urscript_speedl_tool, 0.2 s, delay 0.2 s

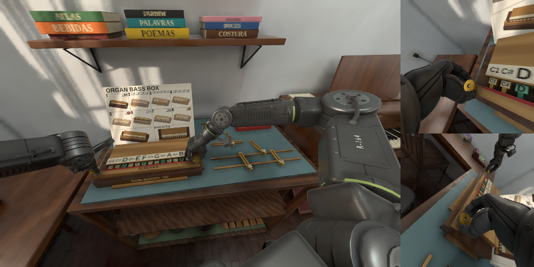R -13 421 345, 2 100 0, -99 2 -17, 22, tips 12 23 104, 20 58 105, 5 57 104, -9 35 47, -18 35 43. L -390 420 288, 1 100 0, 88 -1 -48, 22, tips 15 -23 104, 20 -58 105, 5 -57 104, -8 -36 47, -18 -35 42. Base. Head -24 40. Camera 520, 0 64 76, 100 0 0

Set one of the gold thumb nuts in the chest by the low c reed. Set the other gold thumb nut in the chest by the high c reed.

speedl(in_tool([0.004, -0.001, -0.007, -0.04, 0.01, -0.83]), a=5) # right
rq_move(233) # right
set_thumb([0.000, 0.000, 0.000]) # right
set_index([0.000, 0.000, 0.000]) # right
set_middle([0.000, 0.000, 0.000]) # right
set_ring([0.000, 0.000, 0.000]) # right
set_little([0.000, 0.000, 0.000]) # right
speedl(in_tool([0.007, 0.003, -0.010, 0.04, 0.02, -0.81]), a=5) # left
rq_move(233) # left
set_thumb([0.000, 0.000, 0.000]) # left
set_index([0.000, 0.000, 0.000]) # left
set_middle([0.000, 0.000, 0.000]) # left
set_ring([0.000, 0.000, 0.000]) # left
set_little([0.000, 0.000, 0.000]) # left
set_base([0.000, 0.000, 0.00])
set_head([0.00, 0.00])
